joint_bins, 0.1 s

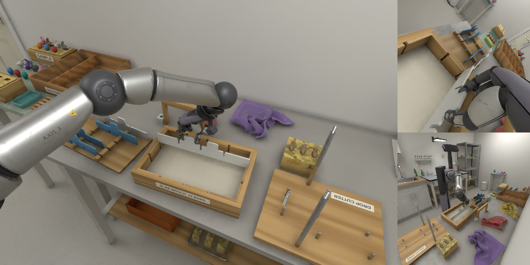R joints 119 53 -58 47 -120 96 40, 308 -583 112, -1 2 -100, 58 81 1, 20, tips 13 16 104, 12 60 105, 5 38 53, -9 36 47. Torso joints 766. Base. Camera -239 -484 651, 71 -17 -68, -25 -97 -2

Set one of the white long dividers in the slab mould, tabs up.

129 128 130 129 125 125 128 14 128 128 128 128 128 128 128 128 128 128 128 128 129 128 128 128
